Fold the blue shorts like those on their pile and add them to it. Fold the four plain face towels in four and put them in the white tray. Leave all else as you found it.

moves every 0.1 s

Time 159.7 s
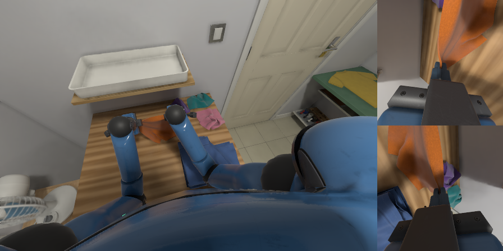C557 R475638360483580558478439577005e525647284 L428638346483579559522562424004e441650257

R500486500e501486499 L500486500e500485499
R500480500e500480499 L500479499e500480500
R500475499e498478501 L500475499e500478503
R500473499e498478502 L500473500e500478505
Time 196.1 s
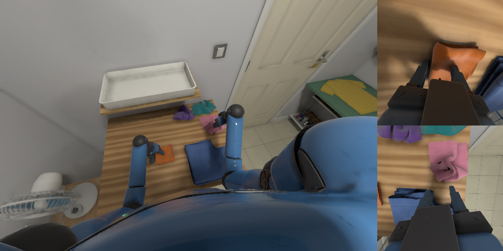C557 R544671368486594531590500543046e548651278 L446708328522597505595478521059e441652246

hold
hold
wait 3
L500501500
hold
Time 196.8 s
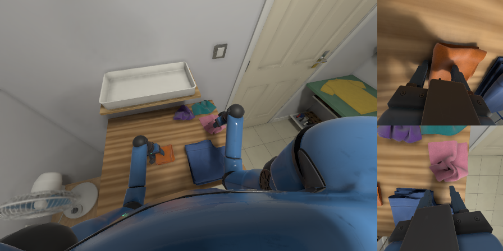C557 R544671368486594531590500543046e548651278 L446708328522597505595478521059e441652246

hold
L500500499
L500501499
L500501500
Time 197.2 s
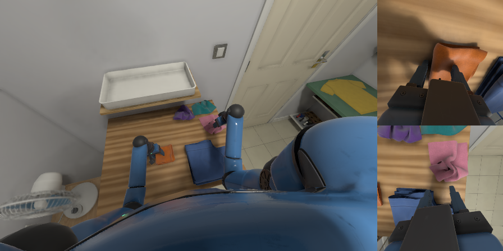C557 R544671368486594531590500543046e548651278 L446709328522597505595478521059e441652246

L501500500499500500495
L502500500
L503501501500500500492
L503501501
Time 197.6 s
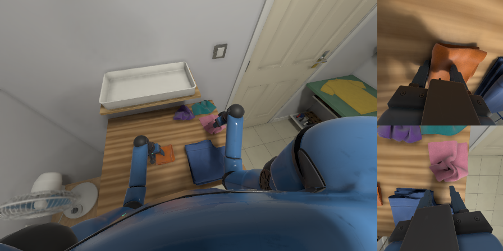C557 R544671368486594531590500543046e548651278 L447709328522597505595478521051e442652246

L503500500500500500492
L503500500
L503501501500500500492
L503501501
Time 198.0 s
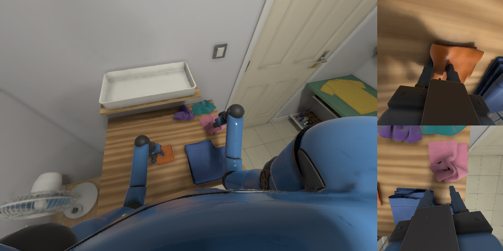C557 R544671368486594531590500543046e548651278 L448709329522597505595477521037e442652246

L503501500500500500492
L503501500
L502501500500500500494
L503501501
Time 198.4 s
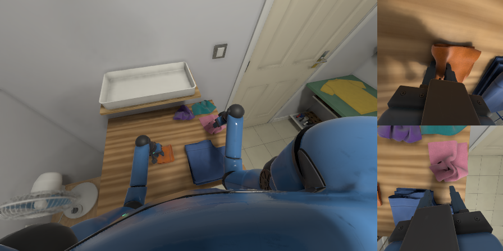C557 R544671368486594531590500543046e548651278 L449709329522597505595477521025e442652246

L503502501500500501492
L503502500
L502501500500500500492
hold
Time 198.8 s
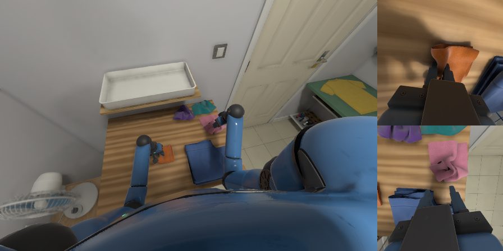C557 R544671368486594531590500543046e548651278 L450709329522597505595477521018e442652247

L501502500
hold
L501502500500500500492
hold
L500501500
hold
L500502500
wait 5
R500498500 L500500500
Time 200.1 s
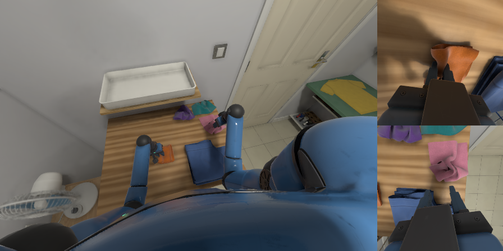C557 R544671368486594531590500543046e548651278 L451709329522597505595477521017e442652247

R500494500e500494500 L500496500e500494500
R500487500e500486500 L500489499e500486500
R500481500e500480500 L500482500e500480501
R500476500e500479501 L500476500e500479501
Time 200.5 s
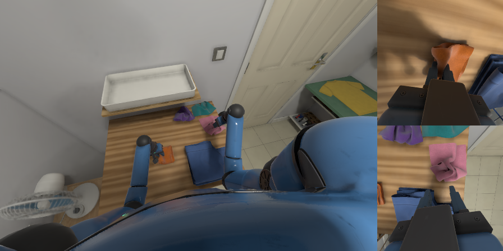C557 R545671368486594531590500543046e548651278 L451709329522597505595477521017e442652246

R500474500e500479502 L500474500e500479501
R500476500e500479502 L500476499e500479501
R500479500e500479500 L500479500e500479501
R500480500e500479499 L500480500e500479501
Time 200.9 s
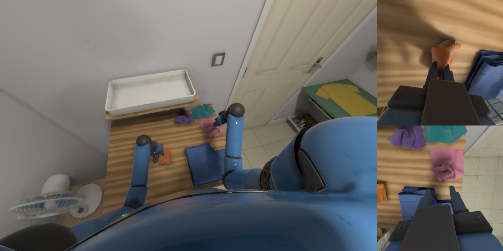C557 R544669368486594531590500543046e548651279 L451708329522597505595477521016e442652246

R500479499e500479500 L500478500e500479501
R500479499e500480500 L500479500e500480501
R500481500e500480500 L500481500e500480501
R500481500e500480500 L500480500e500480500
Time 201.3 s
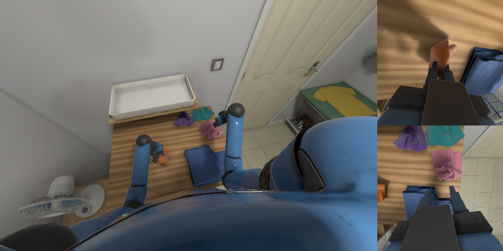C557 R544669368486594531590500543046e548651279 L451708329522597505595477521016e442652247

R500480500e500480500 L500480500e500480500
R500479500e500480500 L500480499e500480500
R500482500e500480499 L500482499e500480500
R500488500e500482497 L500487500e500481501
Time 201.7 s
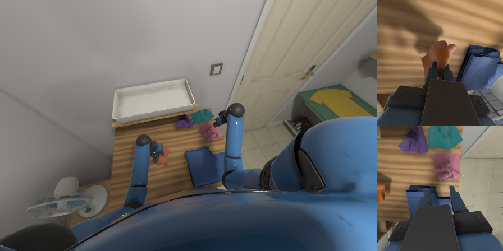C557 R544670368486594531590500543046e548651279 L451708329522597505595477521016e442652246

R500495499e500490497 Le500489501
hold
L500499500
hold
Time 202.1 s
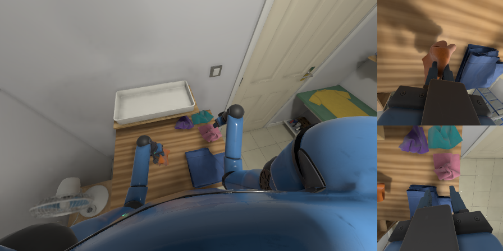C557 R544671368486594531590500543046e548651278 L451710329522597505595477521016e442652247

hold
R500499500
hold
hold
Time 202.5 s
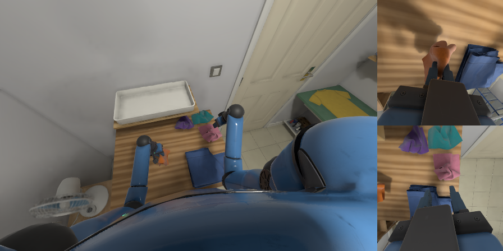C557 R544671368486594531590500543046e548651278 L451709329522597505595477521016e442652246

hold
hold
hold
L500495500
L499490500502500501500
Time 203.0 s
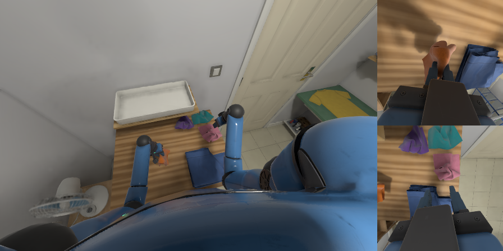C557 R544671368486594531590500543046e548651278 L451709329522597505595477521016e442652246

L498485500503500501500
L497481500503499500500
L496477501504499500500
L495473501505499501500
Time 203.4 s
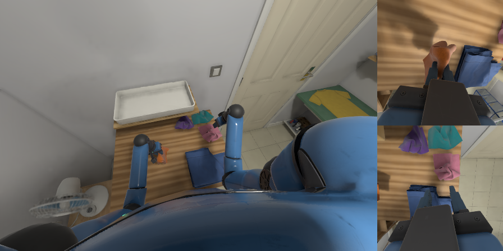C557 R544671368486594531590500543046e548651278 L449701329521597511595477521016e442652244

L494469503507499501500
L494465504507499501500
L494462505507498501500
L494460506508498501500
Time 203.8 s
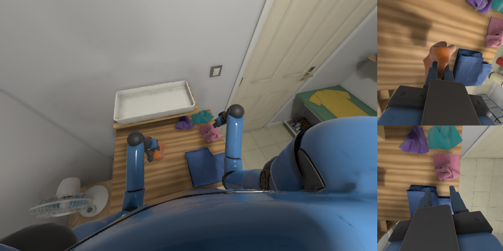C557 R544671368486594531590500543046e548651278 L447685331519596522595477520016e442652242

L494460507509499501500
L494460508508499501500
L495460508508498501500
L496460509509498501500
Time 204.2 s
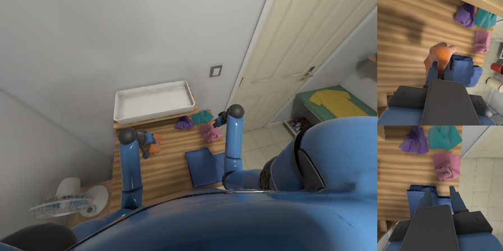C557 R544671368486594531590500543046e548651278 L444667334517592534595476519016e442652245

L496459510510499501500
L497457511511500500500
L497456513512501500500
L496455515512501500500
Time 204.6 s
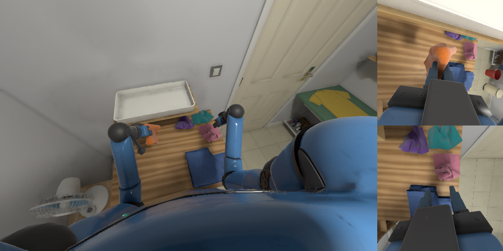C557 R544671368486594531590500543046e548651278 L442649339516586549595474516016e441651251

L496455517512500500500
L496457518512500501500
L495461520512500501500
L495465521511501500500
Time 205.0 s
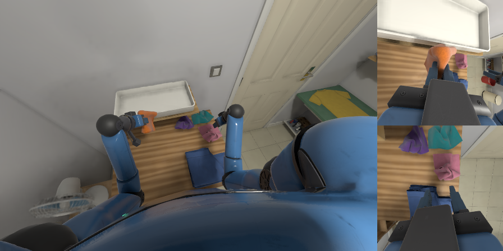C557 R544671368486594531590500543046e548651278 L440630347515576564596472511016e439648261

L495473523508501499500
L494479526504501498500
L493483532500501496500
L493486537496502495500
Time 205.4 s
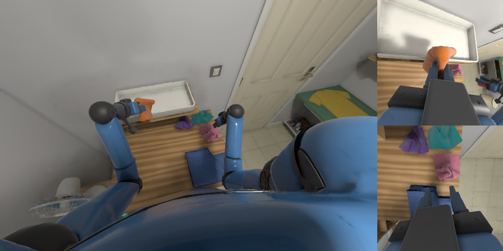C557 R544671368486594531590499543046e548651278 L438620359518571568595469507016e435643274

L494490540494502494500
L494493540494502495500
L494497536492501495500
L495501531489501496500
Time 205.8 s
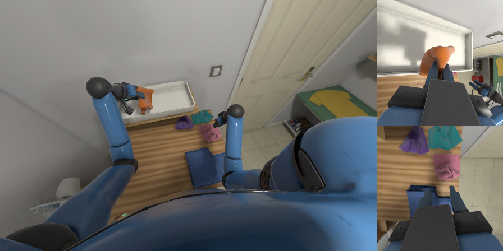C557 R544671368486594531590499543046e548651278 L435617376526576559592462508016e431632289

L498507527488501497500
L499511524488501497500
L500513520489501497500
L501514517490501498500
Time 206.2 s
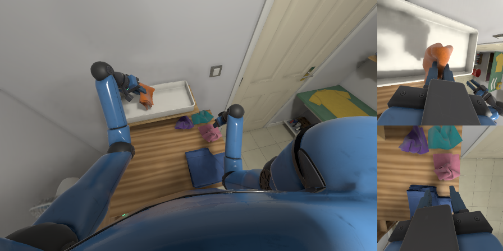C557 R544671368486594531590499543046e548651278 L434621387531584544590459513016e428621300

L501514514492501498500
L501512511493500498500
L501509507495500499500
L501507505497500500500
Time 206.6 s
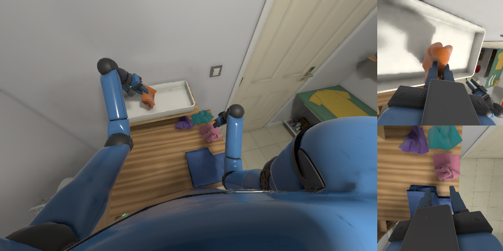C557 R544671368486594531590500543046e548651278 L434627393534588534589459517016e428615305

L500504503498500500500
hold
L500499499
hold
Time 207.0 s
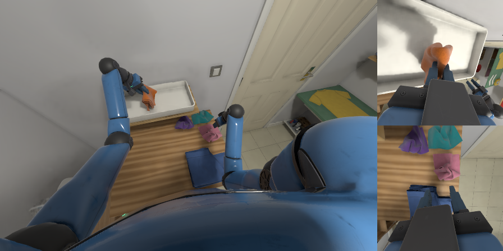C557 R544671368486594531590500543046e548651278 L434628394534588533589459518016e428614306

hold
hold
L500501500
L499503500499500499500
L498505500498499499500
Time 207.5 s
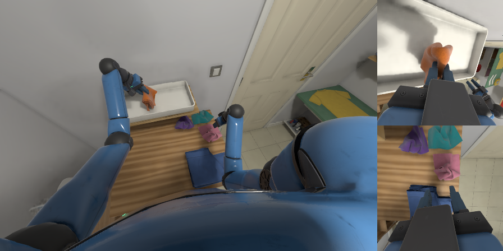C557 R544671368486594531590500543046e548651278 L434629394534588532589459518016e428614306

L497505500497499499500
L497507500497499499500
L496508499497499499500
L496509499496499499500
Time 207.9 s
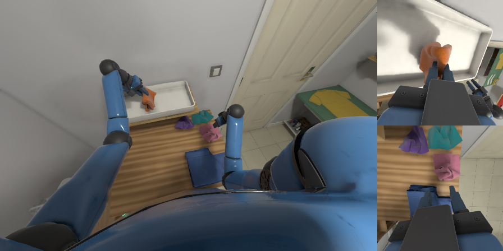C557 R544671368486594531590500543046e548651278 L433632394535589529588458521016e427614306

L495510499496499499500
L495510499496500499500
L494509499497500499500
L493508499498500498500
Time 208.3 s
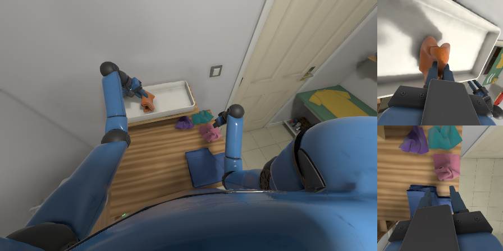C557 R544671368486594531590500543046e548651278 L430636393537590524588458524016e426612307

L492509499
L492509498499501499500
L492509498498501499500
L491508498498501498500
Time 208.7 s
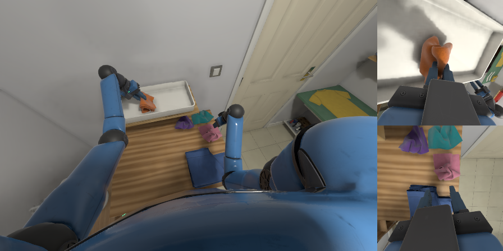C557 R544671368486594531590500543046e548651278 L427640393539590521587457524016e423612307

L491508498
L491508498499500499500
L491508498498501499500
L491508498499501498500
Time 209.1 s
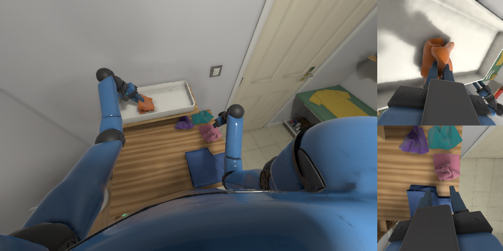C557 R544671368486594531590500543046e548651278 L423644392541589518586455524016e421611307

L491508498499500498500
L491508498499500498500
L492507498500500498500
L492507498500501498500
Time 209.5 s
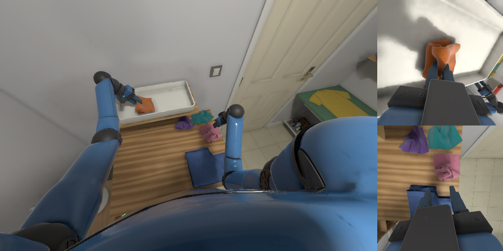C557 R544671368486594531590500543046e548651278 L419648391544588518585453524016e418610306

L492507498499501498500
L493505499
L494504499500500499500
L496503499
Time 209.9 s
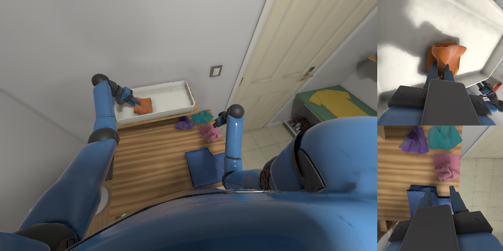C557 R544671368486594531590500543046e548651278 L416651391546587516584451523016e416608306

L497502499500500499500
hold
hold
hold
hold
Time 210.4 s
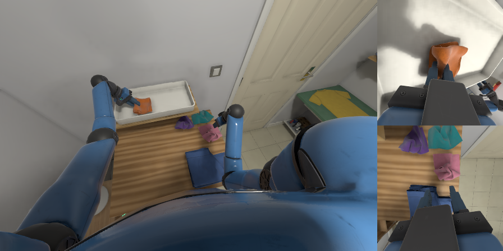C557 R544671368486594531590500543046e548651278 L415651390547587516584450523016e415608306

L500497499
L501493499
L501489499500500499500
L502485500501500498500
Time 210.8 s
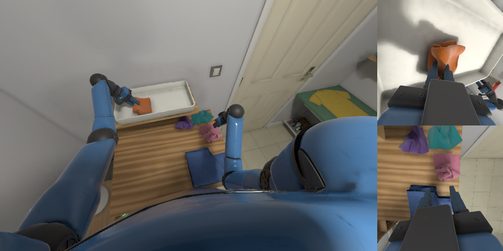C557 R544671368486594531590500543046e548651278 L415649390547587516583450523016e415608306

L503482500501499497500
L505480500501499497500
L506479501502500497500
L508480501502500497500
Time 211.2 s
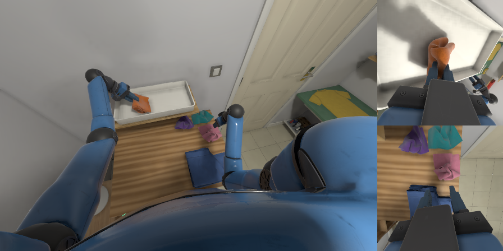C557 R544671368486594531590500543046e548651278 L417640391550584519581446522016e415608307

L511480501502500495500
L513480502502500494500
L516481503502500494500
L518482504502499494500
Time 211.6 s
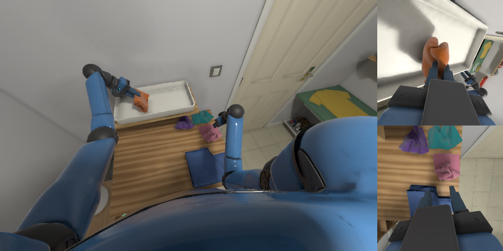C557 R544671368486594531590500543046e548651278 L423632392557580522577440521016e416607307

L519486504501499494500
L520490504502500494500
L520494505502500495500
L519498505501500495500
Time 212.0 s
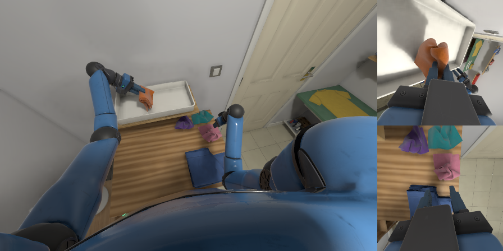C557 R544671368486594531590500543046e548651278 L431627394563574524572433520016e418608308

L519499505501500495500
L520499505502500495492
L521499505502500495500
L521500505501500495500
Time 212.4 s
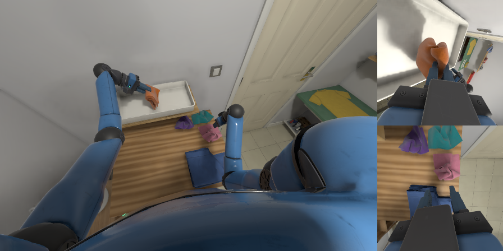C557 R544671368486594531590500543046e548651278 L440627396568569525567428518015e421609308

L519500504501500496500
L517500503501500497500
L512500503501500497500
L508500502
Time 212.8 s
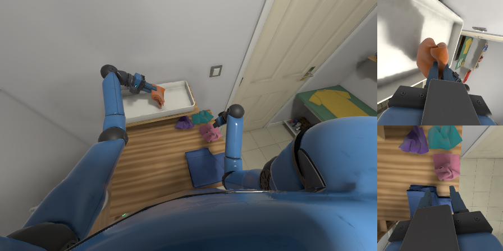C557 R544671368486594531590500543046e548651278 L447627398571565526563424517014e424610308

L504500501
hold
hold
hold
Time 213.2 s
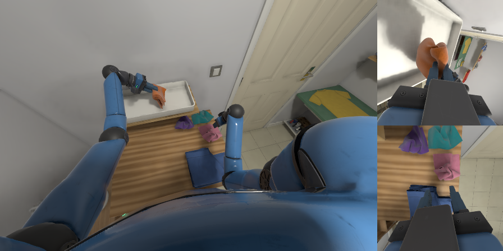C557 R544671368486594531590500543046e548651278 L448627399571565526563424517014e425610308

hold
hold
hold
hold
